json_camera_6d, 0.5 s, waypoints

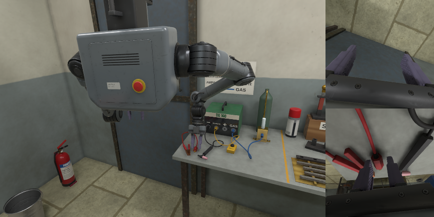R 194 220 1108, -7 100 -5, 94 5 -32, 31. L -203 72 1465, 6 94 34, -96 -4 29, 94. Base. Camera 1379, -6 -94 -34
{"right": {"position": [0.194, 0.220, 1.108], "rotation": [0.320, 0.071, 0.945, 0.944, 0.055, -0.324], "gripper": 0.031}, "left": {"position": [-0.203, 0.072, 1.465], "rotation": [-0.286, 0.345, -0.894, -0.956, -0.041, 0.290], "gripper": 0.094}, "base": [0.000, 0.000, 0.000]}

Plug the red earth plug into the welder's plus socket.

{"right": {"position": [0.195, 0.229, 1.111], "rotation": [0.320, 0.071, 0.945, 0.944, 0.055, -0.324], "gripper": 0.000}, "left": {"position": [-0.203, 0.072, 1.465], "rotation": [-0.286, 0.345, -0.894, -0.956, -0.041, 0.290], "gripper": 0.094}, "base": [0.000, 0.000, 0.000]}
